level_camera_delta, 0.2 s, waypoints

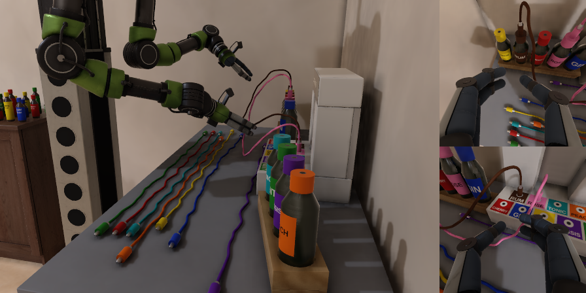R 94 264 1074, 86 49 16, 22 -7 -97, 22, tips 0 -20 146, 12 19 146, -12 19 147. L 118 135 1461, 74 67 9, -4 18 -98, 23, tips 0 20 145, 12 -19 146, -12 -19 146. Base. Camera 396, 0 29 96, 100 0 0

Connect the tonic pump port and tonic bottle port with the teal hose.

R454493498496494515501t500500500i500500500m500501500 L467495503505500516500t500500500i500500500m500500500 B499500500
